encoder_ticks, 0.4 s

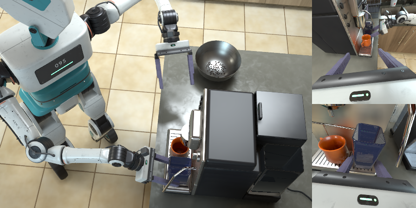R joints 65 3 -59 59 -128 41 1, 709 116 984, 60 60 -53, 71 -71 0, 70. L joints 107 99 -88 127 -79 52 -1, 465 322 1139, 71 -41 -57, -50 -86 0, 113. Torso joints 382. Camera 1037 -273 2421, -38 32 -87, 64 77 1
2787,2085,1375,2721,596,2520,2061,70,3268,3175,1047,3491,1145,2637,2035,113,382

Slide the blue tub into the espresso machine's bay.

2792,2062,1374,2676,608,2501,2038,65,3268,3175,1046,3491,1146,2637,2034,113,382
